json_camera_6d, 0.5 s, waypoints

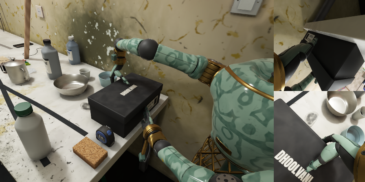R -80 -21 754, 41 91 7, -73 29 62, 81, tips 13 -11 103, 18 86 105, 4 89 106. L -20 96 616, -82 -40 40, -51 21 -84, 25, tips 47 -87 62, 22 -121 82, 2 -128 86. Camera 1235, 7 -84 -54
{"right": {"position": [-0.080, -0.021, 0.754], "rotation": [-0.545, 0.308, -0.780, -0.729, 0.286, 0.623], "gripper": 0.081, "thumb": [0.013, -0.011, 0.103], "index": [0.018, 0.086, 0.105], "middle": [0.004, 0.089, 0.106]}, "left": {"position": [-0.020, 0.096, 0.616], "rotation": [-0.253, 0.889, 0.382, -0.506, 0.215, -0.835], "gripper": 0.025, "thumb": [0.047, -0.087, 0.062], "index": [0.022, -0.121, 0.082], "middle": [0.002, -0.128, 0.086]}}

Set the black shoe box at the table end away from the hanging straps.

{"right": {"position": [-0.093, -0.028, 0.764], "rotation": [-0.543, 0.307, -0.781, -0.724, 0.300, 0.621], "gripper": 0.079, "thumb": [0.013, -0.010, 0.103], "index": [0.018, 0.074, 0.107], "middle": [0.004, 0.089, 0.105]}, "left": {"position": [-0.011, 0.104, 0.604], "rotation": [-0.254, 0.889, 0.380, -0.483, 0.224, -0.846], "gripper": 0.019, "thumb": [0.047, -0.088, 0.062], "index": [0.023, -0.121, 0.080], "middle": [0.005, -0.120, 0.094]}}
